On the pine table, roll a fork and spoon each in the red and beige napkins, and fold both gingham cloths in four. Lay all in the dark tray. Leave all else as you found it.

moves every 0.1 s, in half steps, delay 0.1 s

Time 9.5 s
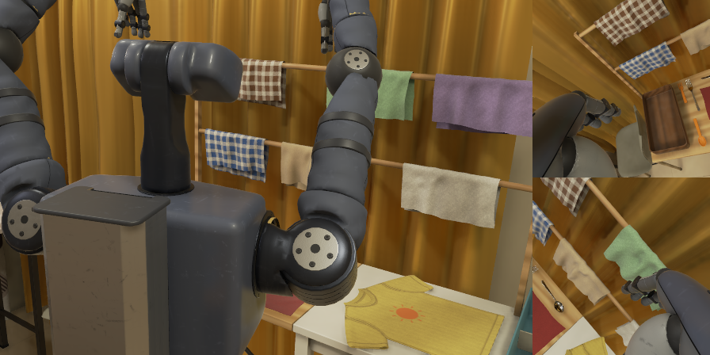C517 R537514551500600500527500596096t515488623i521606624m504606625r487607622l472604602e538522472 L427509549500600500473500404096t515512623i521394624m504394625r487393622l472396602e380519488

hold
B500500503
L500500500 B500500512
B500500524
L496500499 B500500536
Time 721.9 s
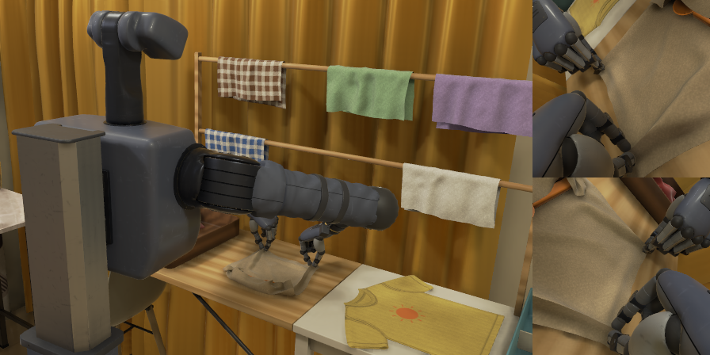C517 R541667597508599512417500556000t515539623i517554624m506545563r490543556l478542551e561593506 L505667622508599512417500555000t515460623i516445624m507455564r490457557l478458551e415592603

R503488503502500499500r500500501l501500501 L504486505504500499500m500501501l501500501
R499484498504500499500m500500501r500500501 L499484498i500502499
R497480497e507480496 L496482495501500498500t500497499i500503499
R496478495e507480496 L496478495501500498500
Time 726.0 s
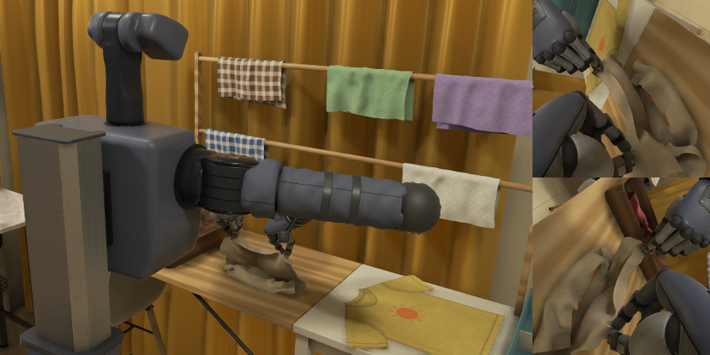C517 R518644562526588539417500555000t515539623i516554624m506544565r490543558l479541552e569579468 L482644588526588539417500555000t515460623i516446625m507456565r490458558l479459552e378580610

R486516481505500496500 L485516479505500496500e479558487
R488514481505500496500 L488516481505500496500e483550486
R488516481503500497500 L488516483505500496500e485544486
R488518483503500497500 L488518483505500496500e485540486
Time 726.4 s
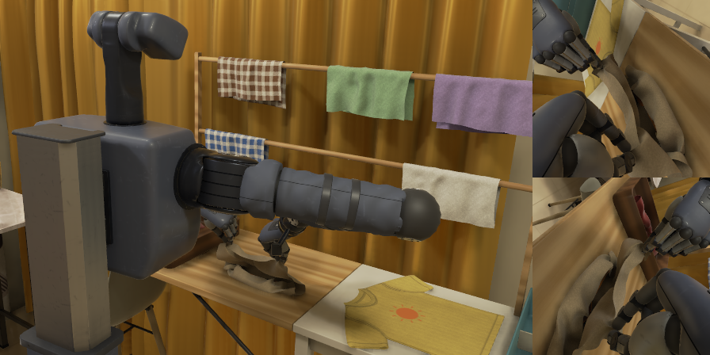C517 R515647558528586543417500555000t515539623i516554624m506544565r490543558l479541552e568581465 L479647583529586542417500555000t515460623i516446625m507456565r490458558l479459552e373593607

R488520483505500496500 L488520483506500498500e487540485
R489520485505500496500 L488520483505500496500e486544481
R489522485505500496500 L488522483505500496500e483546478
R489522485 L489524485e485544477
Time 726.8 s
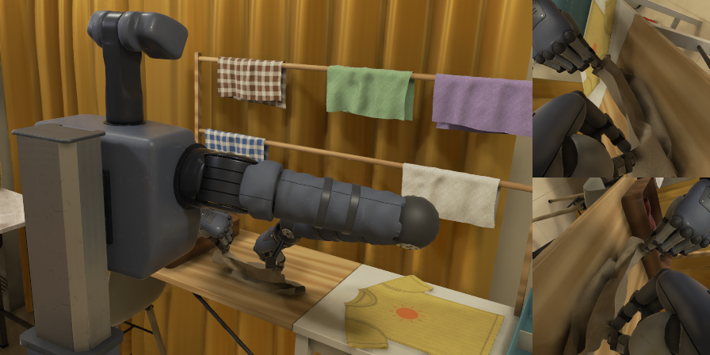C517 R512652554531584546417500556000t515539623i516554624m506544565r490543558l479541552e568584463 L477651580531583546417500555000t515460623i516446625m507456565r490458558l479459552e370602603

R490522486503500497500 L490524488503500497500e485536479
R492524488505500496500 L492524488505500496500e485534479
R492524488 L492522488505500496500e487534479
R492524488504500499500 L492522488505500496500e487534477
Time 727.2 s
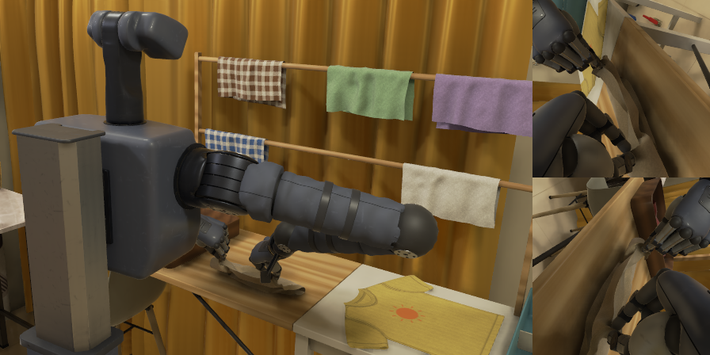C517 R510657551533581548417500556000t515539623i516554624m506544565r490543558l479541552e567588462 L475657577532581548417500555000t515460623i516446625m507456565r490458558l479459552e367610599

R493524490505500496500 L492524488505500496500e486532475
R493524490505500496500 L492524488505500496500e485536471
R493526490505500496500 L493526490506500498500e483542465
R493524490505500496500 L495524491505502496500e482548455
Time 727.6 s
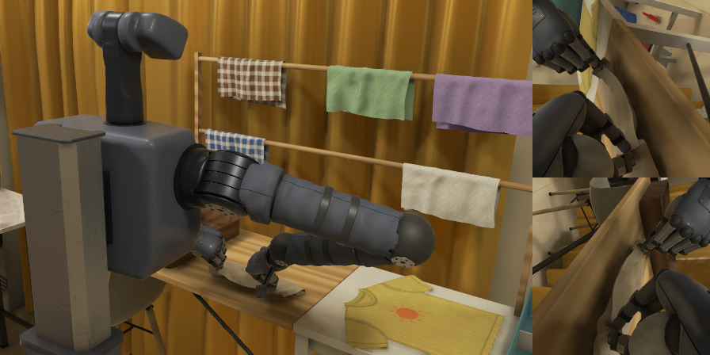C517 R509662549534579551417500556000t515539623i516554624m506544565r490543558l479541552e566591461 L473662575534579552417500555000t515460623i516446625m507456565r490458558l479459552e364618593

R495522491503500497500 L495522491e480550448
R496516495503500497500 L496518495504500499500e483544451
R497510497 L497512497e489530464
Le494516481
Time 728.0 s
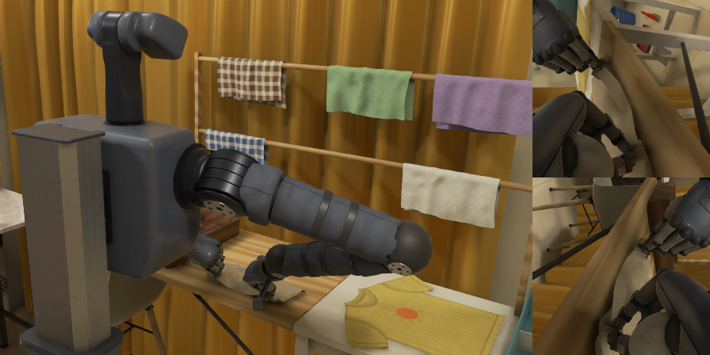C517 R508666547536577553417500556000t515539623i516554624m506544565r490543558l479541552e565595461 L472666573536577553417500556000t515460623i516446625m507456565r490458558l479459552e360628583

hold
R500500500
hold
R499500498
R496502495 L497502497e495508489
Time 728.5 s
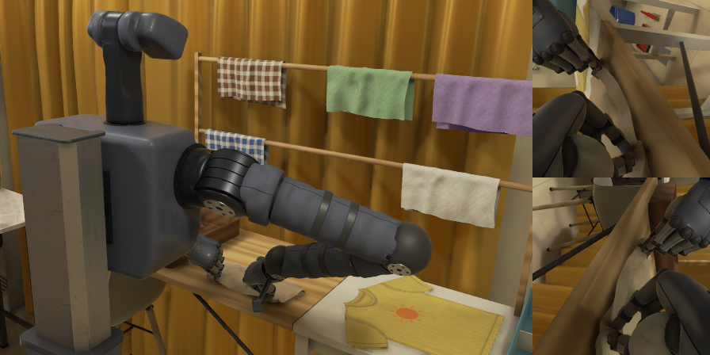C517 R508667547536576553417500556000t515539623i516554624m506544565r490543558l479541552e565595460 L472667573536576554417500556000t515460623i516446625m507456565r490458558l479459552e359630580

R495502491 L493502492e491516476
R492502486 L490502486e487524464
R491502484 L489504485e484528455
R492504486 L490504486e487524458
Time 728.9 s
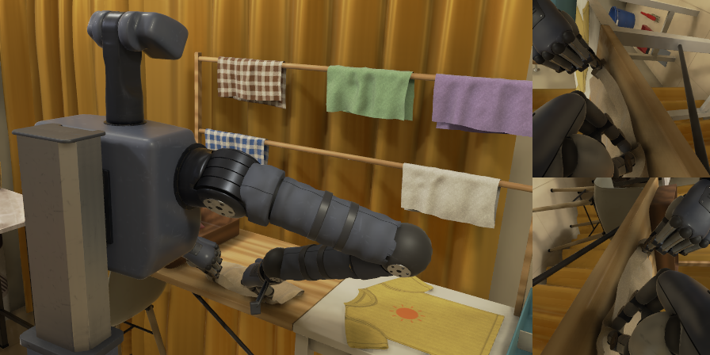C517 R506667545536577553417500556000t515539623i516554624m506544565r490543558l479541552e565596459 L471667571536577553417500556000t515460623i516446625m507456565r490458558l479459552e357633576

R493504490 L491502490e489516470
R496502495 Le495510483
hold
L499500498
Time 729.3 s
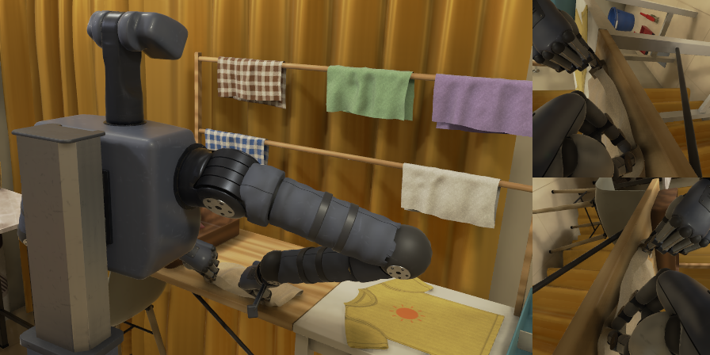C517 R505668543536576553417500556000t515539623i516554624m506544565r490543558l479541552e564596458 L469667569536576554417500556000t515460623i516446625m507456565r490458558l479459552e355637569

hold
hold
hold
Rt500501499i500499500m500500501r500499501l501499501 Lt500498500i500502499m500500501r500500501l500500501
R501500498t500495500i499505501m500499504r500500502l500500501 L498502501t500505501i500495500m500499503r500501502l501502502e497506490
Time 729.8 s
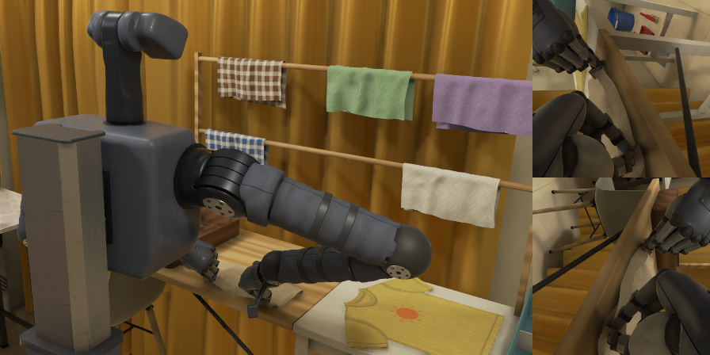C517 R505668543536577553417500556000t515539623i516554624m506544565r490543558l479541552e564596458 L469667569536576554417500556000t515460623i516446625m507456565r490458558l479459552e355637569

R503502497t500489501i499512501r500498506l501498504 L497502503t500512501i499489501m500500505r500502507l501502504e495508485
R503502497t500487501i499514501m500498505r500499504l500499505 L495502504t500514501i499487501m500502506r500500505l500501506e493506485
R505502496t500490501i499510501m500498504 L495502504m500502505r500500504l500500505e493504485
R507502496m500499504r500500502l500499504 L493502504m500501504r500500502e492504488
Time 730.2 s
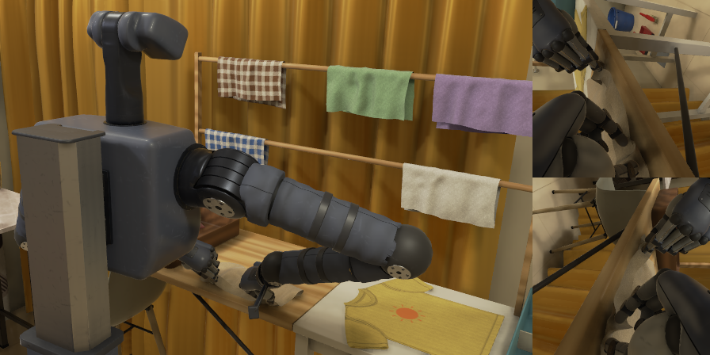C517 R506668542536577553417500556010t515529624i516566625m506543570r490541563l479540557e564596458 L468668569536576554417500556011t515472624i516435625m507457571r490459563l479461558e354639566

R507502496l500500502 L493502504e492504488
R507502494r500500502l500500501 L493502504m500499502r500500502e492502488
R505502494m500501501r500500502 L494502502r500500501
R503500495t500499500i500501500 L494502502t500501500i500499500
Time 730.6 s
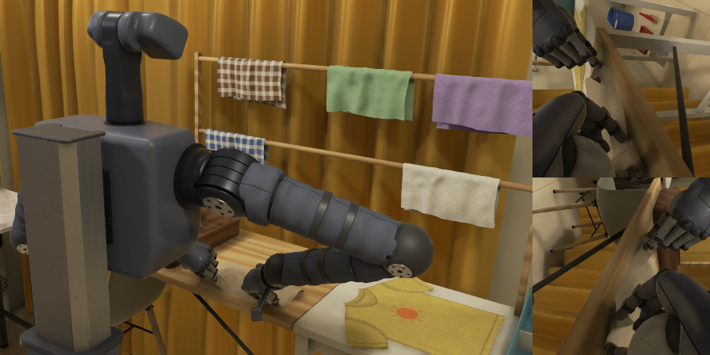C517 R507669541536577553417500556015t515525624i515569626m507542573r490541565l479539559e564594456 L467668570536576554417500556015t515475624i515432626m507457574r491459565l479460559e353639563

R500498494499500502500 L493498498498500501500
R497496490495500504500m500501501 L492496494494500502500
R497494489493500504500 L491494490493500504500
R497492489491500505500 L491490492492500507500
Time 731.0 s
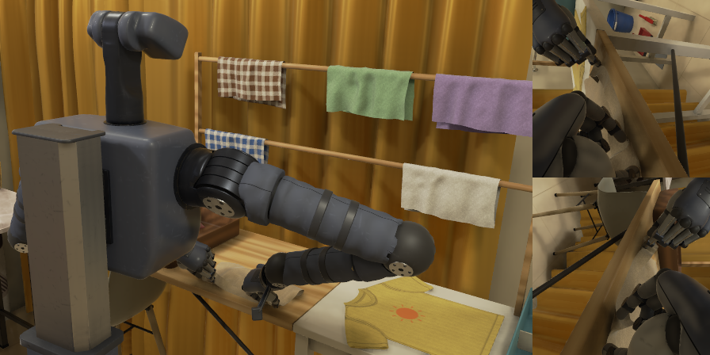C517 R507668539535578551417500556017t515525624i515570626m507543574r490541566l479539559e564593455 L465668569535578551417500556017t515475624i515431626m507457574r491459566l479460559e351639563

R502486493490498507500 L494484500490498507500
R506478500488498508500 L497480505488498508500
R510472505488498508500 L498472507488498508500
R510466505486498508500 L498464509486498508500
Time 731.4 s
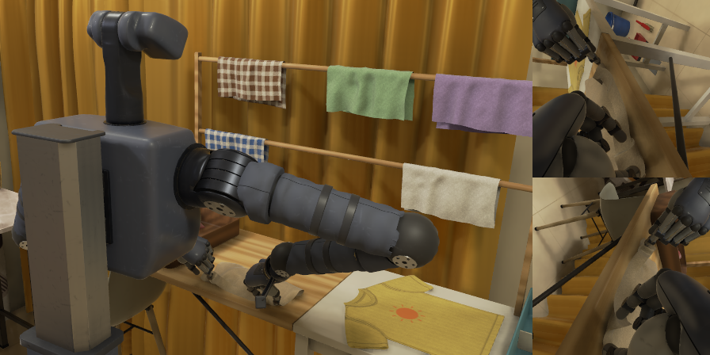C517 R508665538530584545416500555017t515524624i515570626m507543574r490541566l479539559e565589454 L464665569530584545416500555017t515475624i515431626m507457574r491459566l479460559e353638566

R512464507486498508500 L500464508486498508500e523490535
R511466507488496508500 L500466508488496508500e524490532
R508474506492498507500 L500474508492496507500
R505482503495500504500 L502482506495498504500
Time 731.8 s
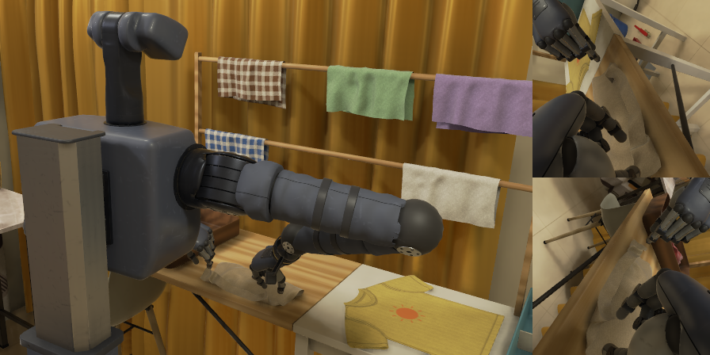C517 R510657540524589538415500553017t515524624i515570626m507543574r490541566l479539559e566583453 L463657571524590538415500553017t515475624i515431626m507457574r491459566l479460559e357636573

R502492499497500503500 L501490502
hold
R500500500
hold
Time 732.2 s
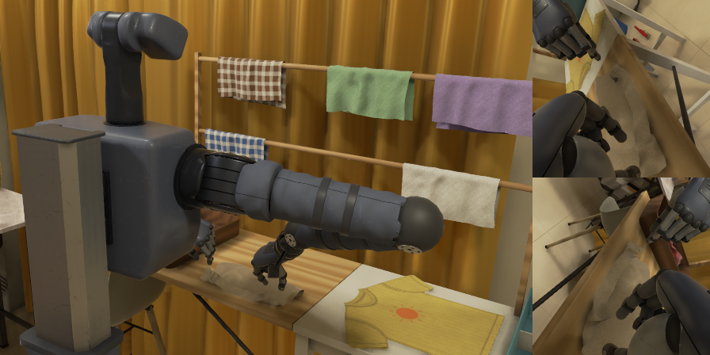C517 R510656540522591536415500553017t515524624i515570626m507543574r490541566l479539559e566581453 L464655571523590536415500553017t515475624i515431626m507457574r491459566l479460559e359635575

Rt500496500i500503500 Lt500504500i500496500
R502498501498496501500t500492500i500507500 L499498502t500505500i500495500
R507496502496492501500 L499492504499498502500t500505500
R511492503494486502500 L500486506
R514488506492480502500 L498480507496498501500
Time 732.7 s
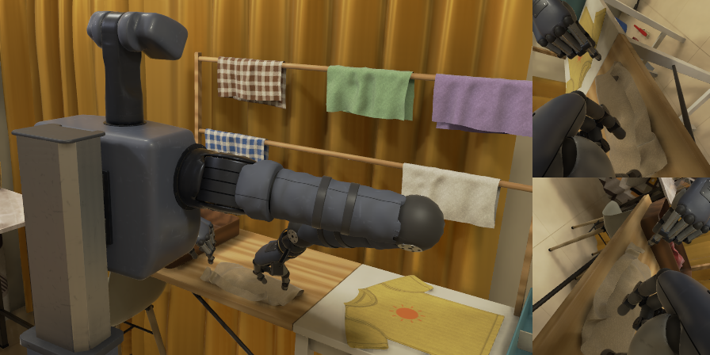C517 R511655540520591535413500549027t515518624i515576626m507543574r490541566l479539559e566580453 L463654572521591536414500552024t515480624i515426626m507457574r491459566l479460559e359635575

R517484509491476505500 L498476509496496501500
R517482509491472505500 L498474513497494503500
R520482511489470503500 L498470513497494503500
R521480513489468503500e510488533 L500468513496494501500
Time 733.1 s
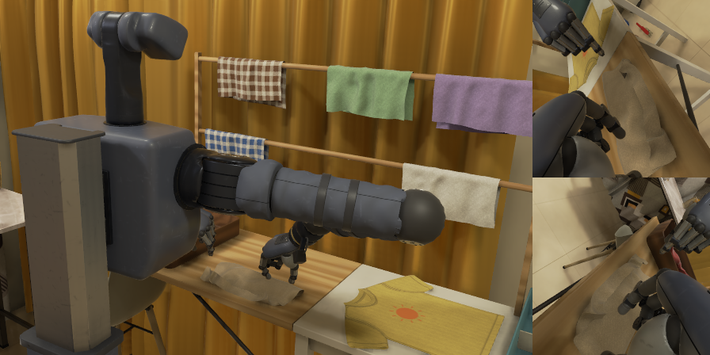C517 R515652542511594532405501531028t515517624i515577626m507543574r490541566l479539559e566578455 L463649574519592534413500549025t515481624i515426626m507457574r491459566l479460559e361634578

R520480511489470503500e509488535 L500470513496494501500
R518482511489472503500e507496538 L498472513495494504500
R516484510488474502500 L497474511
R513486509490478501500 L499478511496496501500
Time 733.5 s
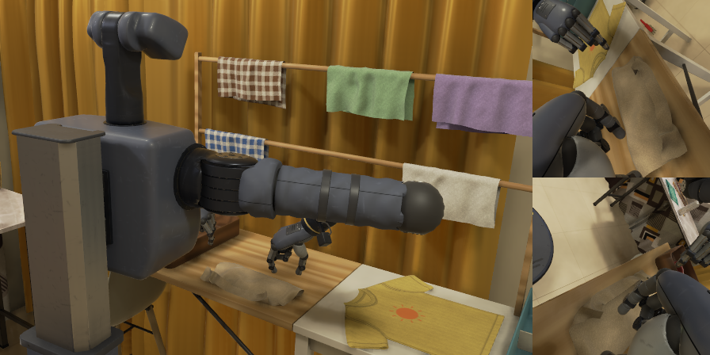C517 R519648544502597525400500509028t515517624i515577626m507543574r490541566l479539559e568577462 L462642577516593532411500545025t515481624i515426626m507457574r491459566l479460559e364632581

R510488505494484500500 L500484506
R507494502496490499500 L499490504
R502498501
hold
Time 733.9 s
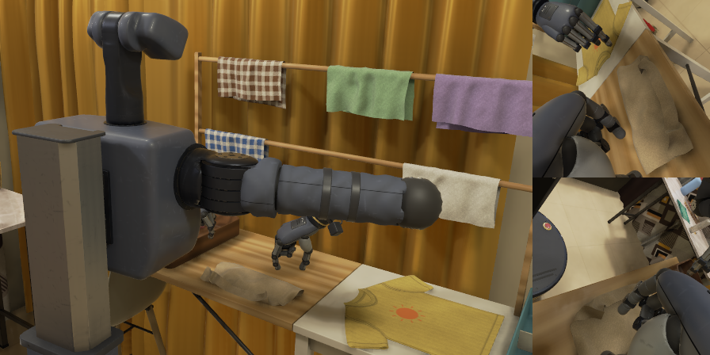C517 R521646545500598521400500498028t515517624i515577626m507543574r490541566l479539559e569576467 L462639578515594531410500544025t515481624i515426626m507457574r491459566l479460559e365631583

R500498500500500500500
hold
R500500500
L501500498
L505498494498500499500e499494504
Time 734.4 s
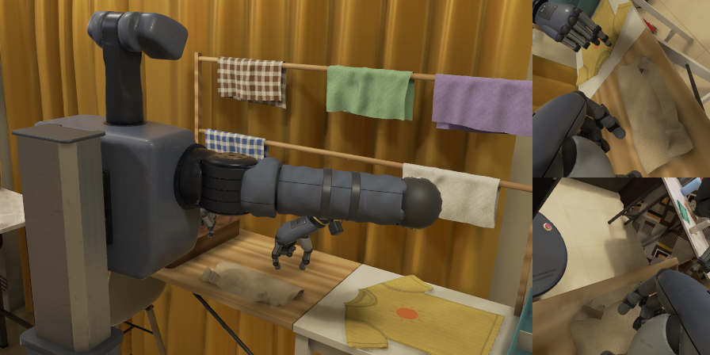C517 R521645545500598521400500498028t515517624i515577626m507543574r490541566l479539559e569576467 L462639578515594531410500544025t515481624i515426626m507457574r491459566l479460559e365631583

L509496489494504495500e497494505
L516496483491506490500e499498502
L520496477486506489500e501498502
L525492472483508486500e501496504
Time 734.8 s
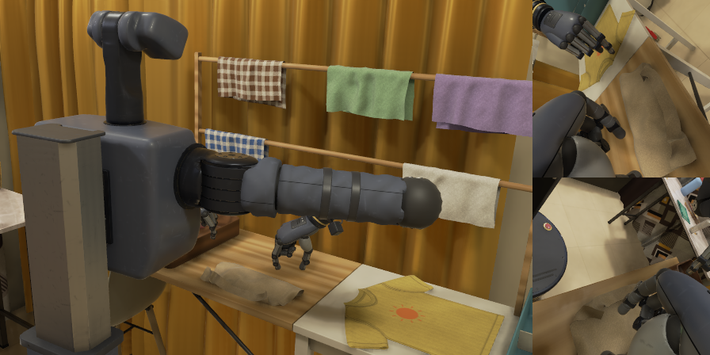C517 R521646545500598521400500498028t515517624i515577626m507543574r490541566l479539559e569576467 L465639575520594527411505546025t515481624i515426626m507457574r491459566l479460559e365630584

L529488466480508483500e501496502
L530484462478508482500e501498502
L533480459473508479500e501496504
L535476458468508476500e499496504
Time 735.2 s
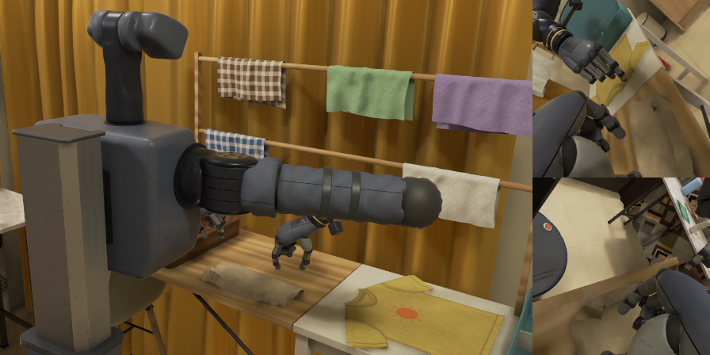C517 R521646545500598521400500498028t515517624i515577626m507543574r490541566l479539559e569576467 L471636567532594511416522549025t515481624i515426626m507457574r491459566l479460559e366629585

L536470460465506475500e499496504
L535462464461502474500e502494506
L537458470458500473500e500494506
L537454478455496474500e502494506
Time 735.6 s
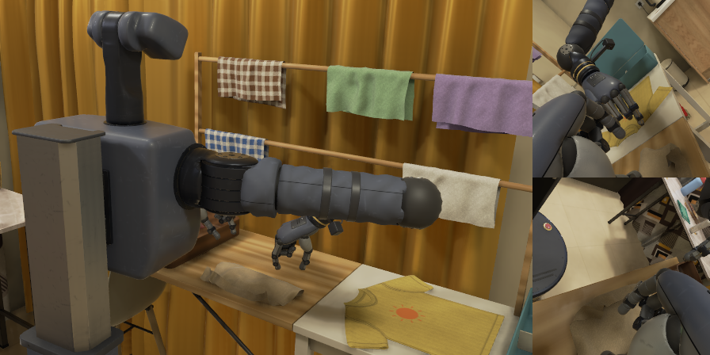C517 R521646545500598521400500498028t515517624i515577626m507543574r490541566l479539559e569576467 L480629558548586485424550543025t515481624i515426626m507457574r491459566l479460559e366628586

L536450489453490475500e502494506
L535450504448486474500e499496504
L534452521447480476500e499496504
L534456538447474478500e502494506
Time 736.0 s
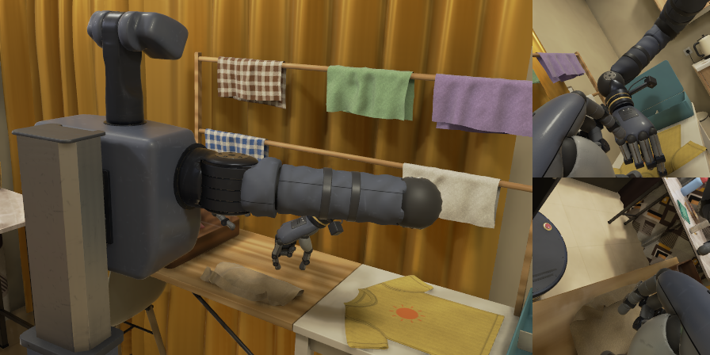C517 R521646545500598521400500498028t515517624i515577626m507543574r490541566l479539559e569576467 L489617554565565461435575515025t515481624i515426626m507457574r491459566l479460559e367627588

L533464553448470480500e502492508
L531474568447464485500e505490509
L527482582450460488500e505488511
L523492589454456493500e508486514
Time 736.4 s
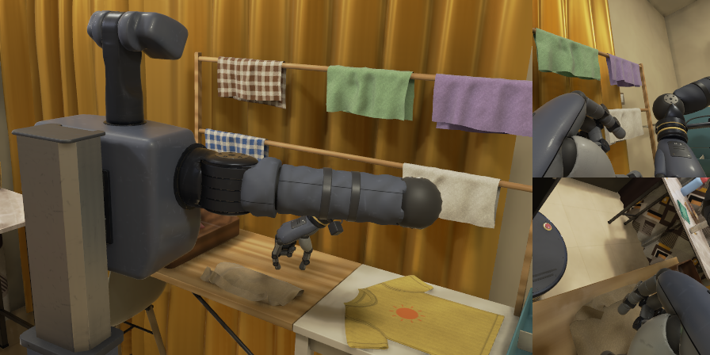C517 R521646545500598521400500498028t515517624i515577626m507543574r490541566l479539559e569576467 L497608566583537457448580469025t515481624i515426626m507457574r491459566l479460559e368624590

L517502591460454498500e513480521
L513512586469454507500e516474524
L509520572476458516500e518468526
L506526555482464524500e521466527
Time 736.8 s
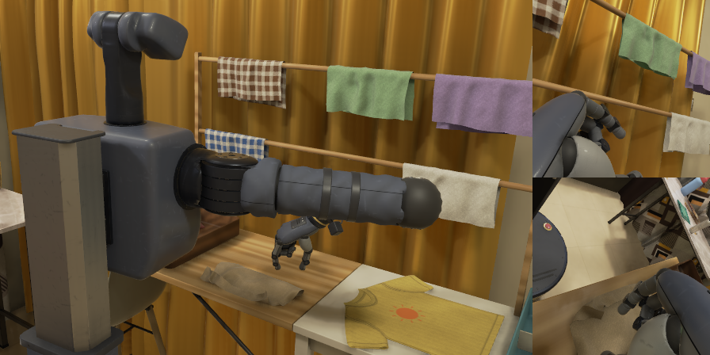C517 R521646545500598521400500498028t515517624i515577626m507543574r490541566l479539559e569576467 L501608586594526478467565432025t515481624i515426626m507457574r491459566l479460559e370620594

L501530539490472530500e521464527
L497534526495478537500e521460527
L492538515496482543500e523458527
L487542504497488547500e520460523
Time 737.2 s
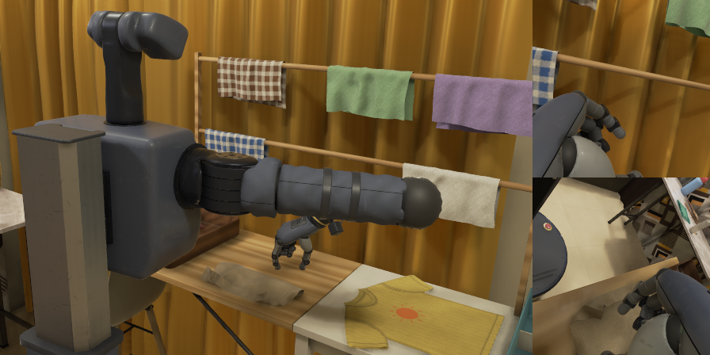C517 R521646545500598521400500498028t515517624i515577626m507543574r490541566l479539559e569576467 L502616597589545496471551419025t515481624i515426626m507457574r491459566l479460559e374613599

L479546500498492549500e519460521
L474546495500496548500
L466546491500498550500
L461542489500502550500
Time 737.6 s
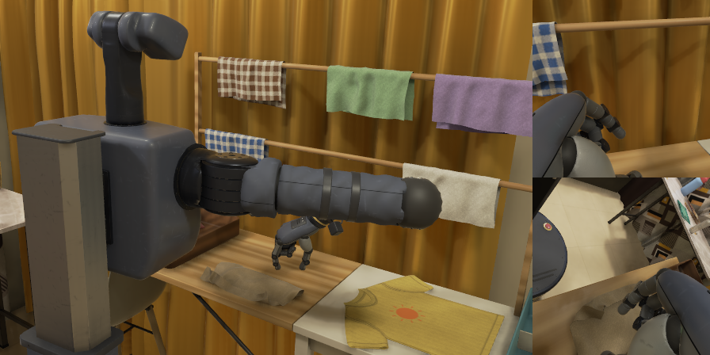C517 R521646545500598521400500498028t515517624i515577626m507543574r490541566l479539559e569576467 L496627597568573501461538416025t515481624i515426626m507457574r491459566l479460559e378604604

L456538486502504548500
L454534485501504546500
L454530487501506544500
L457524488501508539500
